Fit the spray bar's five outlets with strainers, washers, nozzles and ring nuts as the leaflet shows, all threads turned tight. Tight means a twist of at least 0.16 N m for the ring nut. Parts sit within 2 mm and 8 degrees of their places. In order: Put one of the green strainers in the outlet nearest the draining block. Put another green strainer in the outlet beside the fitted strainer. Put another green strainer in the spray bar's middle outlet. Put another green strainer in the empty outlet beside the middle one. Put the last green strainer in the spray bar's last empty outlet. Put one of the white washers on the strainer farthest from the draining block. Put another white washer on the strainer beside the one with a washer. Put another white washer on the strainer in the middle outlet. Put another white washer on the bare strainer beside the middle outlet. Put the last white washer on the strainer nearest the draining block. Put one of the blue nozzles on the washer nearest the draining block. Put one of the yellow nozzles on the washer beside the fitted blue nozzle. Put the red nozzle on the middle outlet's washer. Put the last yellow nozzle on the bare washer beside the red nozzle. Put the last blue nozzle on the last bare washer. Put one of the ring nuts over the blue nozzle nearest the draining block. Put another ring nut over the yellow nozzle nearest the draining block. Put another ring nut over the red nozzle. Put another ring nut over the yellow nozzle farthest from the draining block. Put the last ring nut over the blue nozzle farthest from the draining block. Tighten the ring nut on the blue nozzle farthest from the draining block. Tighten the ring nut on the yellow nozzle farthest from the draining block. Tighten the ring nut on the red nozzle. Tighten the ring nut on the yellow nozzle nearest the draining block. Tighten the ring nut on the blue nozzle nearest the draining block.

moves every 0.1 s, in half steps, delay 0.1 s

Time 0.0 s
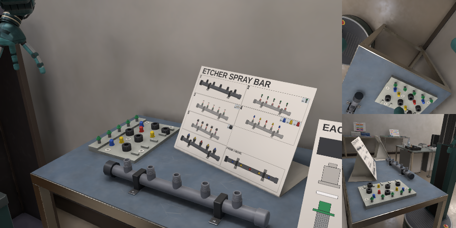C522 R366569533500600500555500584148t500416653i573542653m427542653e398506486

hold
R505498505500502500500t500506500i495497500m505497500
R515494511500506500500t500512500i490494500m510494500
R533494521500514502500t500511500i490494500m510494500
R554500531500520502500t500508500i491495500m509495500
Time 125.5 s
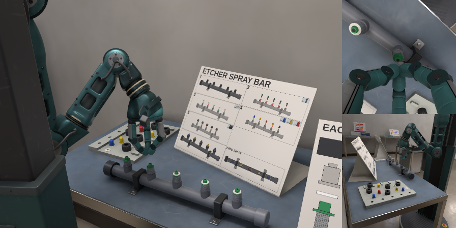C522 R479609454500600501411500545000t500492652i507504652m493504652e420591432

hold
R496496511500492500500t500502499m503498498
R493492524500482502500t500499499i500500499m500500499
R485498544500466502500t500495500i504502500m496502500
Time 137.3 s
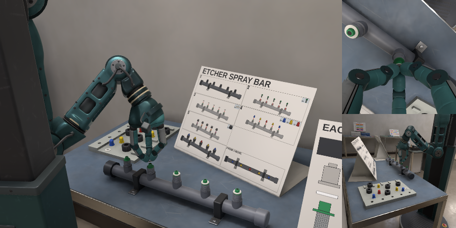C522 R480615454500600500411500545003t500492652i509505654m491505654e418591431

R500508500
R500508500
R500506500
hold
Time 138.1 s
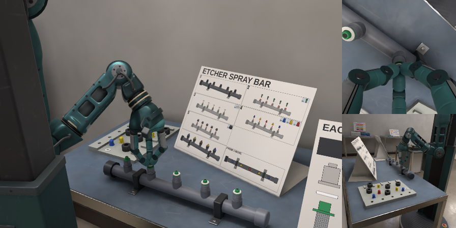C522 R480617454500600500411500546003t500492652i509505654m491505654e416591430

R500498500t500495500i503502498m497502498
R500492500500502500500t500495500i504502499m496502499
R500484500
R500476500
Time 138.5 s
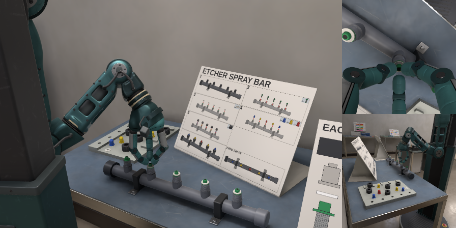C522 R479616454500600500412500548010t500486652i511507652m489507652e417591430

R500472500
R500482500
hold
hold
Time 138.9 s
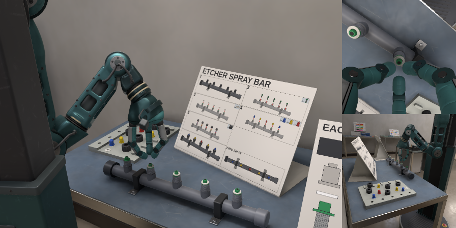C522 R480612454500600500412500548012t500486652i513507653m487507652e419591432

R495494507500496500500t500499500i501500500m499500500
R487488517500488500500
R477492534500476502500
R464498551500464502500
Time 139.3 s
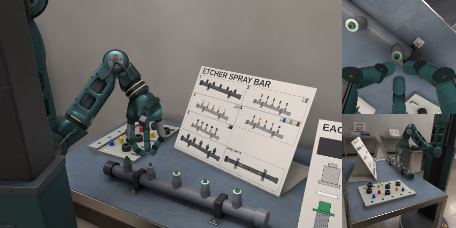C522 R478610456500600500409500542014t500485652i513508653m487508652e420591432

R452504570500450502500
R444510582502440502500
R436516592503432503500
R433520597501430504500
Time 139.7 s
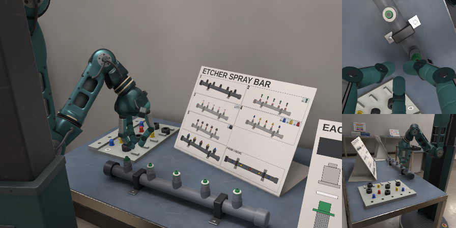C522 R467612472499600500400499505014t500485652i513508653m487508652e419591429

R432522601501430504500
R432524601501434504500
R432528601501438504500
R432532599501442504500
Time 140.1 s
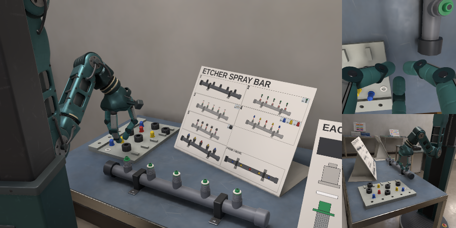C522 R454616490498600498408497461014t500485652i513508653m487508652e421591431

R438534590501452504500
R449534577503462503500
R462534558503472503500
R474534539503480503500
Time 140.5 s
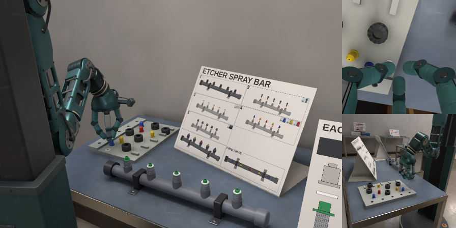C522 R440624511497600496430495429014t500485652i513508653m487508652e422591440

R486528521502490502500
R496520509
hold
hold
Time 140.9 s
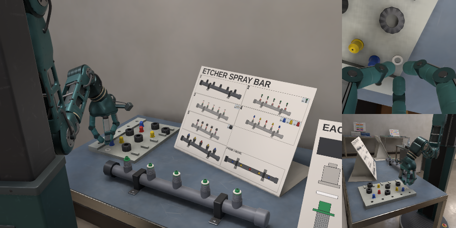C522 R437629515497600496435495424014t500485652i513508653m487508652e422591441

R500500500500500500500
hold
R500502500
R500514500
R500528500
R500530500
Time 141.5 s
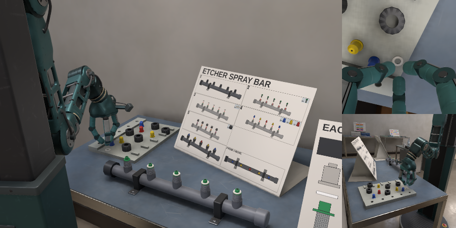C522 R437630515497600496435495424014t500485652i513508653m487508652e422591441

R500526500
R500518500
R500512500
Rt500499501
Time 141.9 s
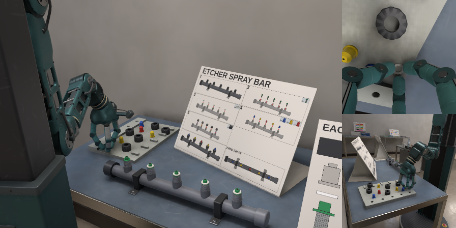C522 R437636515497600496435495424014t500485652i513508653m487508652e422591440

R498506498
hold
hold
Rt500503501i496498500m504498500
hold
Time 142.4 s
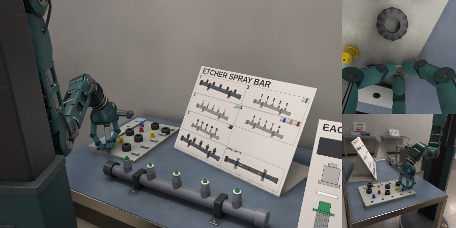C522 R437636515497600497435496424013t500486652i513508652m487508652e422591439

Rt500504501i495497500m504498500
Rt500505500i495497500m504498500
Rt500505500i495497500m504498500
Rt500506499i499500499m500500499
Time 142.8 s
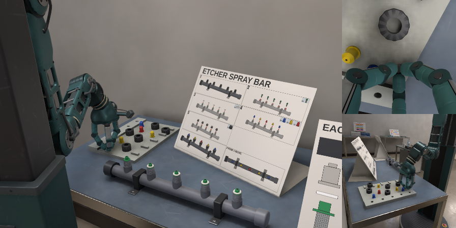C522 R438636515497600497435496424005t500489653i509505653m490506653e422591439

Rt500503498i496498497m504498497
Rt500505497i492495495m508495496
R497506497t500505497i491495495m509495496
R497502497
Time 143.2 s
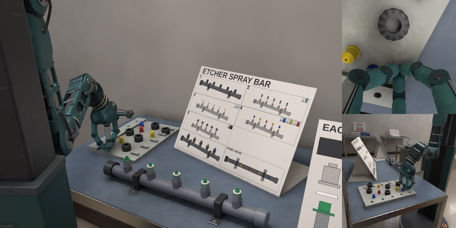C522 R437636515497600497435496424003t500491653i509505653m490506653e422591439

R497494497
R497486497
R500476500
R500470500
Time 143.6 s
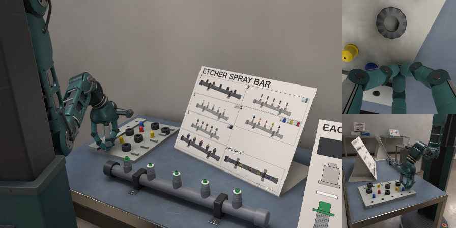C522 R437634515497600496435495424003t500491653i509505653m491505653e422591440

R500474500
hold
hold
hold
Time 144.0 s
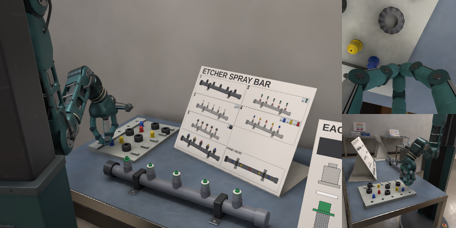C522 R437630514497600496435495424003t500491653i509505653m491505653e422591441

R500496500
R500482500e500482502
R500468502e500464500
R500464502e500458500
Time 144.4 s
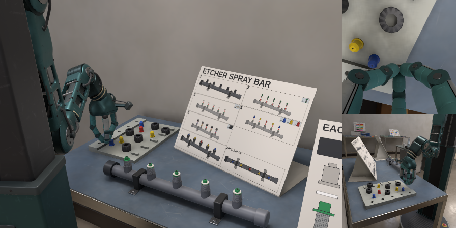C522 R437627515497600496435495424003t500491653i509505653m491505653e422590441

R500472500e500470498
hold
hold
hold
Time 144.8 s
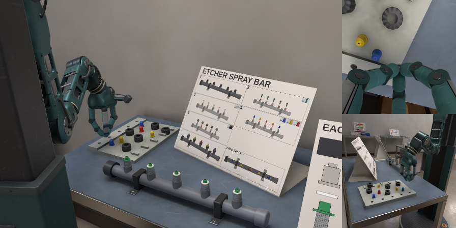C522 R437622515497600496435495424003t500491653i509505653m491505653e422583441

R500498500
hold
R500496500
R500488500
R500474500
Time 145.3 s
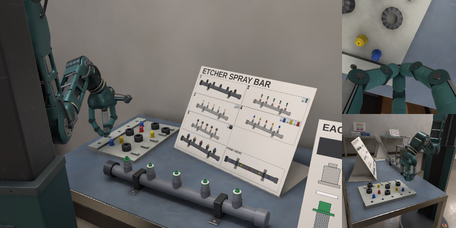C522 R437622515497600496435495424003t500491653i509505653m491505653e422584441

R498462498501504504500
R495456495504514509500
R487472487511536524500
R479492480519556539500
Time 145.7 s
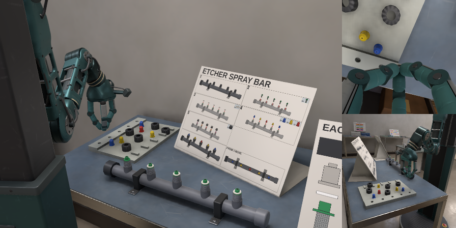C522 R436615514493600498432494427003t500491653i509505653m491505653e423583443

R479498478523570548500
R482490484523578550500
R488480492523580548500
R498476498523580548500
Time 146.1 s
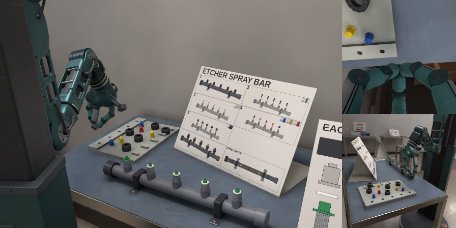C522 R431612511466591524410476465003t500491653i509505653m491505653e422584433

R507472503521580549500
R517468502521582549500
R527464500521584547500
R534464498519584547500
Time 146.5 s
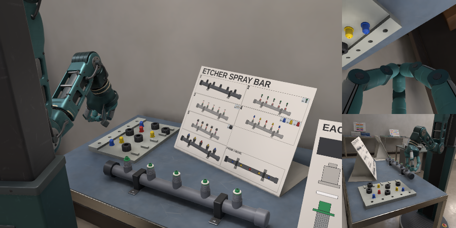C522 R432606512461573556414449507003t500491653i509505653m491505653e418583424

R544466496519584547500
R551470491516582546500
R558474483516584546500
R561480478515584548500
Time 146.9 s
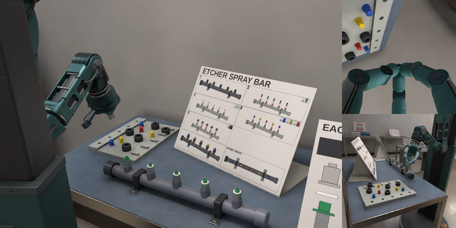C522 R442598511488551585461419543003t500491653i509505653m491505653e413582418

R561486470515584548500
R562490464512584546500
R560496456512584546500
R557504451511584549500
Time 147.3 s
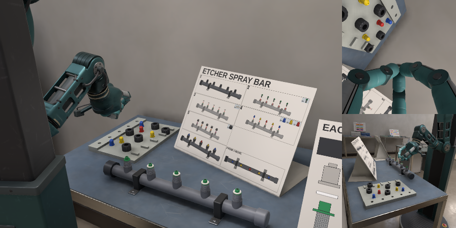C522 R457594505526544586520411540003t500491653i509505653m491505653e408581416

R549510444511586549500
R542514441509586549500
R534520439509584549500
R527522437509582551500
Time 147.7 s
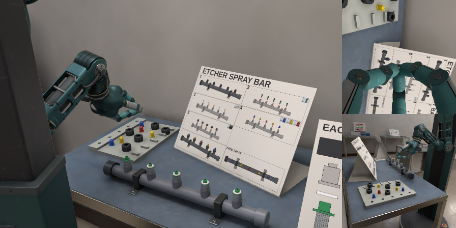C522 R468596493556554562566425505003t500491653i509505653m491505653e405581417

R515526437507582552500
R505528441505582552500
R496528446506582554500
R489526449506580556500
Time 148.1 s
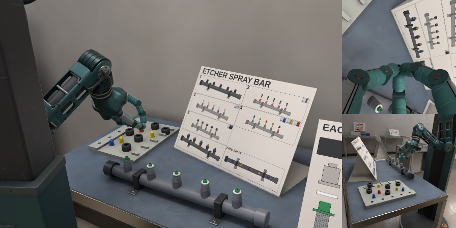C522 R472602479559575529578455456003t500491653i509505653m491505653e404581420

R480522455506580556500
R475518462506578556500
R475512473505570552500
R475506481505562548500
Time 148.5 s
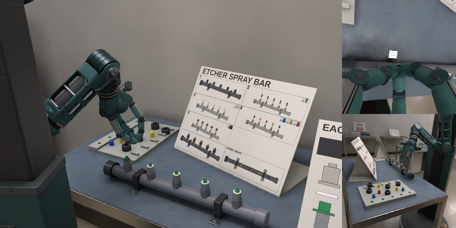C522 R467607469533594505550487415003t500491653i508505653m491505653e405582425

R479502488502548538500
R485500495502536528500
R491502498500522518500
R496506499500512510500
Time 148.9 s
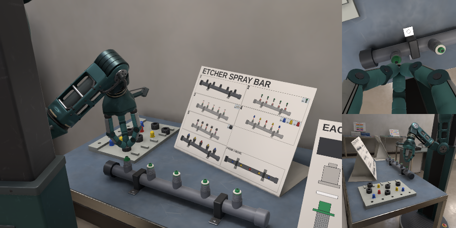C522 R462608466504600500518499402003t500491653i508505653m491505653e409583429

R498506498
hold
hold
hold
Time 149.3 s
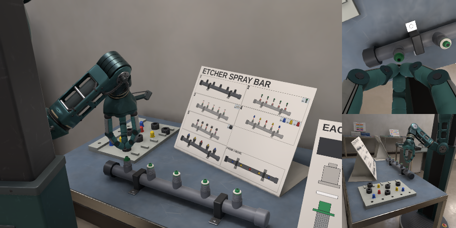C522 R461609465500600500512500401003t500491653i508505653m491505653e409583429

R500514500
R502530500
R502530500
R500522500
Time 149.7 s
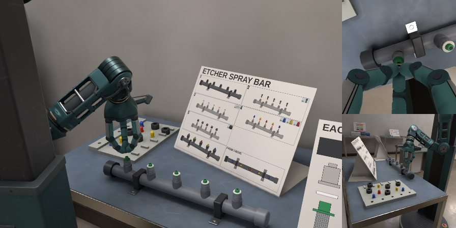C522 R461612465500600500512500401003t500491653i508505653m491505653e408583428

R500516500
R500512500
R500508500
R500506500
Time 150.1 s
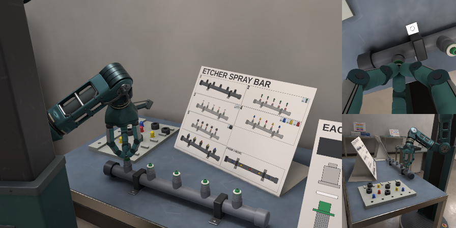C522 R462617465500600500512500401003t500491653i508505653m491505653e406582428

R500504500
hold
hold
R500500500500502500500
R500500500500504500500t500503498i494497497m506497496
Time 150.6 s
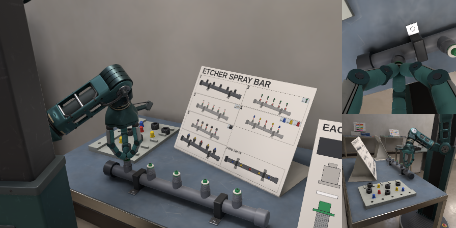C522 R462617465500600500512500401003t500491653i508505653m491505653e405582428

R500500500500504500500t500498499i500500498m501500498
R500498500500504500500t500495500i504502499m497502499
R500492500t500495500
R500484500i504502501
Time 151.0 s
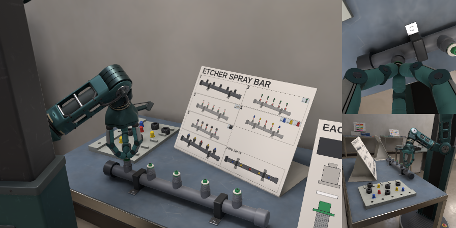C522 R462617465500600500510500400005t500489652i509505651m491505652e405582428

R500476500
R500472500
R500482502
R500494500
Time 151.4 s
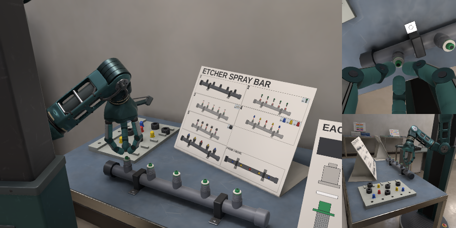C522 R462613465500600500509500400012t500485652i512507652m488507652e407583428

hold
R500500500
R500500502t500497500i503502500m497502500
R498494509500498500500t500495500i505503500m495503500
R492490518500496500500
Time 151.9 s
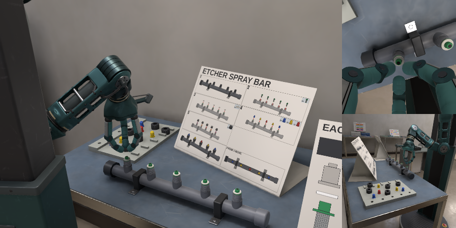C522 R462612465500600500509500400014t500485652i513508652m487507652e407583428

R486494538500494500500
R479502560500492500500
R471510580500490500500
R464516594502492500500
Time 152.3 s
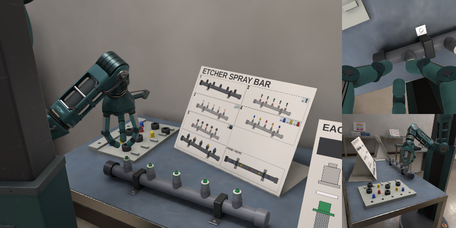C522 R459611473500600499514499401023t500481652i517510652m483510652e410583427

R460522605502496500500
R459526611
R458528614502504502500
R458528614502508502500
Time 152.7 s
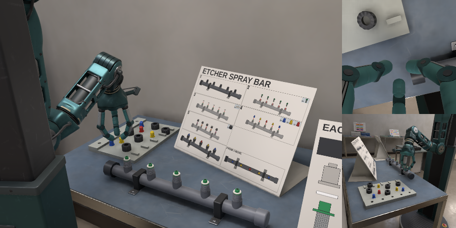C522 R450615495501600499517499402023t500480652i517510652m483510652e419584429

R462530605502512502500
R467528589502512500500
R474526569502512500500
R480522549504510499500
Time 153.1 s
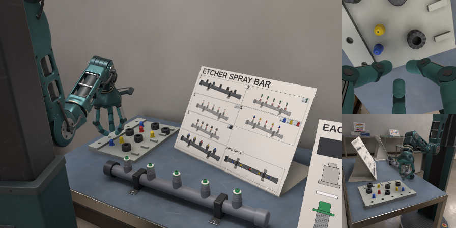C522 R442622517500600499510499401023t500480652i517510652m483510652e424584441

R490520529
R496516511502502502500
R500508502
R500504500
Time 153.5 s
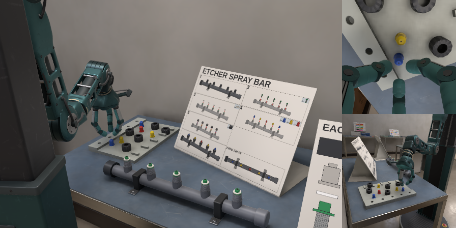C522 R439626524500600500506500400023t500480652i517510652m483510652e424583445

hold
R500500500
R500502500
R500514500
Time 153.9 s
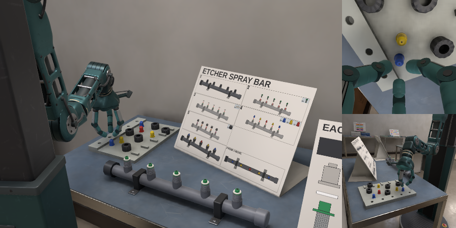C522 R439626524500600500506500400023t500480652i517510652m483510652e424583444

R500528498
R500532498
R500528500
R500520500
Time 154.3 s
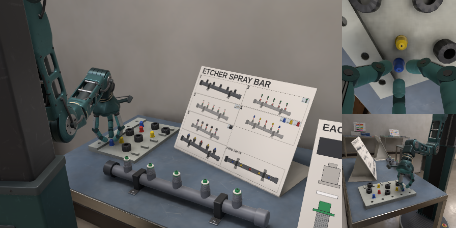C522 R439632524500600500506500400023t500480652i517510652m483510652e424583444

R500512500
hold
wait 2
R500500500t500504500i496498500m504498500
hold
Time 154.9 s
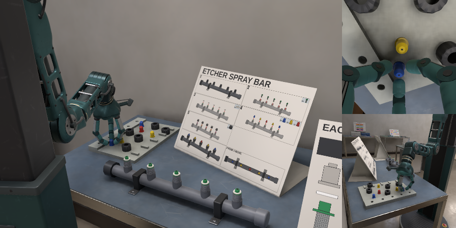C522 R439634524500600500506500400023t500480652i517510652m483510652e424583443

Rt500504500i496498500m504498500
Rt500504500i496497500m504498500
Rt500504500i496497500m504498500
Rt500500501i499500500m504498500
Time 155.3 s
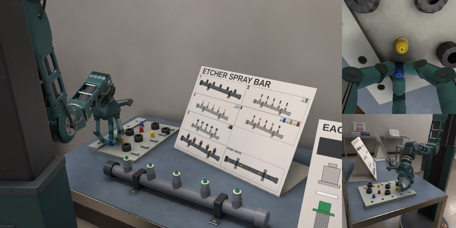C522 R439634524500600500506500400014t500485652i514508653m487508652e424583443

Rt500502499i496498498m503498498
Rt500506497i492495496m507496496
Rt500507496i491495495m507496495
hold
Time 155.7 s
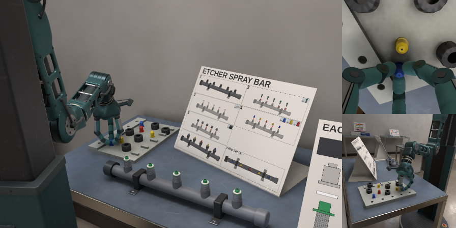C522 R439634524500600500506500400011t500486652i512507653m488507652e424583443

hold
hold
R500486500
R503474495
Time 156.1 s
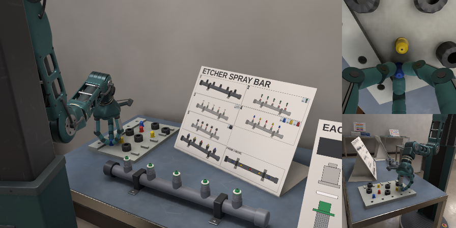C522 R439634524500600500506500400010t500487652i512507652m489507652e424583443

R511464475500496500500
R518460451500492500500m507496496
R527458426500490500500i491494495m508495496
R535456406498488500500t500507496i490494494m509495495
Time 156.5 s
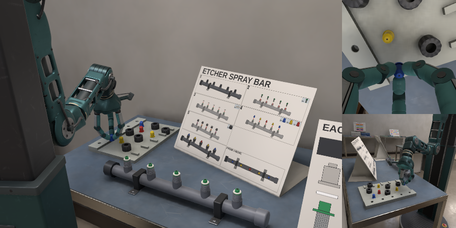C522 R442626517500600501509501400010t500487652i512507652m489507652e424584440

R540454393498490500500t500508496i489493494m510494495
R542456386498492500500
R544458384498498498500
R544460384498502498500
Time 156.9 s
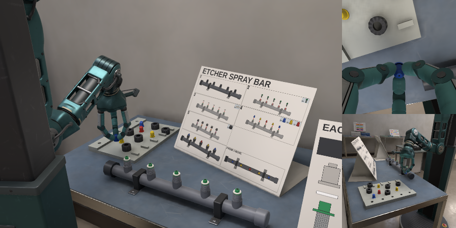C522 R450616494499600501516501401010t500487652i512507652m489506652e418584428

R539464391498506500500
R536472404496510501500
R530482424496512501500
R522490442498510500500
